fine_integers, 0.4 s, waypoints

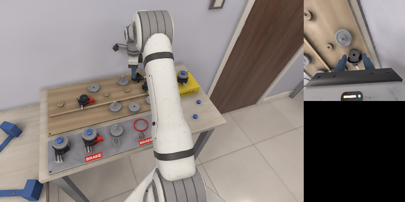R 593 -371 940, -1 0 -100, 67 -74 -1, 48. Base. Camera 50 155 1594, 39 -52 -76, -74 -66 6
59322,-37136,93998,-29296,-11248,79,4833,0,0,0

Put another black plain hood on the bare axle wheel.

59352,-36839,91177,-29295,-11330,66,4833,2,0,3
